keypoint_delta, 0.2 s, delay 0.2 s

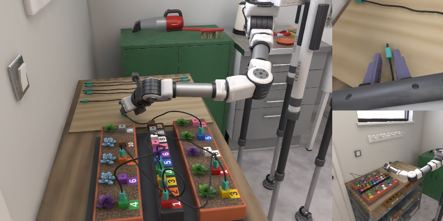R -160 564 1031, -48 65 59, 77 0 63, 24. Base. Camera 609, -1 48 87, 100 1 0

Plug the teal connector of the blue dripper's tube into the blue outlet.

R490521512500500499500500500 B500500500
